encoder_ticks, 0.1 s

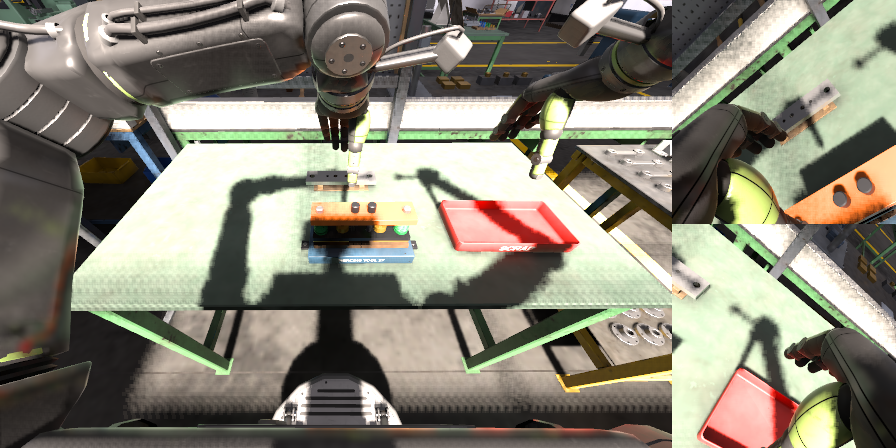R joints 117 67 -79 112 87 -93 45, 439 -298 255, -1 0 -100, 100 0 -1, 96, tips 15 -12 123, 21 106 124, 4 106 125, -13 107 122, -28 104 102. L joints 115 15 -82 101 80 -96 84, 447 -27 232, 0 -2 -100, -100 1 0, 88, tips 15 5 124, 21 -97 126, 4 -99 125, -12 -99 122, -28 -99 105. Torso joints 332. Base. Head 0 48. Camera 101 -2 449, 67 0 -74, 0 -100 0
3379,2810,1146,3326,3038,988,2558,96,15,-12,123,21,106,124,4,106,125,-13,107,122,-28,104,102,3357,2218,1114,3194,2953,961,3009,88,15,5,124,21,-97,126,4,-99,125,-12,-99,122,-28,-99,105,332,0,0,2048,2049,2593

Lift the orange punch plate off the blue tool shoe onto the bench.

3379,2809,1146,3326,3038,988,2559,96,15,-12,123,21,106,124,4,106,125,-13,107,122,-28,104,102,3309,2205,1095,3242,2906,996,3073,83,15,2,124,21,-96,125,4,-96,125,-13,-96,122,-28,-95,107,332,0,0,2048,2048,2592
